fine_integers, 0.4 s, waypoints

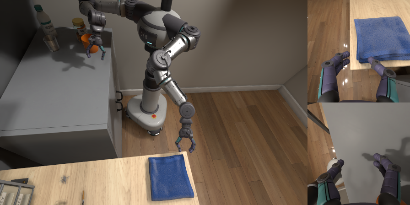R 340 -144 968, 43 20 -88, 54 -84 7, 53, tips 0 -33 96, 8 31 97, -8 32 97. L 407 458 868, 55 50 -67, 61 -79 -10, 32, tips 0 22 96, 8 -21 97, -8 -21 97. Camera 676 415 1480, -50 -28 -82, -61 79 10
34030,-14411,96811,-28540,-8616,-7466,5295,0,-3272,9621,760,3131,9670,-760,3175,9667,40694,45773,86807,-24732,-7807,-10427,3208,0,2226,9606,760,-2109,9660,-760,-2114,9650

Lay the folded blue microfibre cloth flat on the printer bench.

34048,-14409,96862,-28546,-8615,-7469,5316,0,-3350,9625,760,3150,9670,-760,3164,9639,53271,36084,86421,-25340,-7576,-11884,3256,0,2247,9566,760,-2178,9683,-760,-2207,9675
